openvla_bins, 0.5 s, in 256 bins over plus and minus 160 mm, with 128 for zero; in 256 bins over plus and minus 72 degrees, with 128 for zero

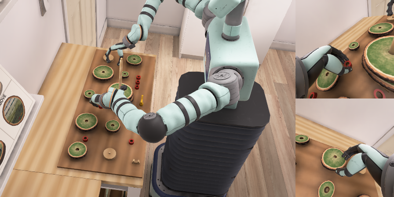R -171 -181 1532, -21 88 42, -94 -30 16, 38, tips 13 14 104, 20 64 105, 5 65 105. L -207 29 1355, 3 41 91, 93 33 -17, 18, tips 13 -24 104, 18 -55 105, 3 -55 105. Base. Camera 1083, 10 -69 -72

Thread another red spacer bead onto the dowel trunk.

119 121 142 128 141 141 119 128 128 128 128 128 128 128 128 128 152 54 74 127 133 133 51 128 129 128 127 127 128 128 128 128 128 128 128
